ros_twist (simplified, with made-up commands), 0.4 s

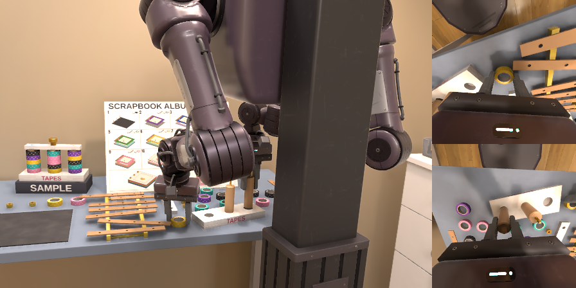R 301 -89 90, -1 0 -100, 3 100 0, 25. L 301 121 18, 22 -14 -97, 53 85 0, 41. Base. Camera -691 471 472, 89 -40 -23, -41 -91 4

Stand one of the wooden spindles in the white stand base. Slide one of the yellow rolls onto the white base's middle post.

right_twist: {linear: {x: 0.000, y: 0.000, z: -0.023}, angular: {x: 0.00, y: 0.00, z: 0.00}}
right_gripper: {position: 0.001}
left_twist: {linear: {x: 0.000, y: 0.000, z: 0.000}, angular: {x: 0.00, y: 0.00, z: 0.00}}
left_gripper: {position: 0.036}
cmd_vel: {linear: {x: 0.000, y: 0.000}, angular: {z: 0.000}}
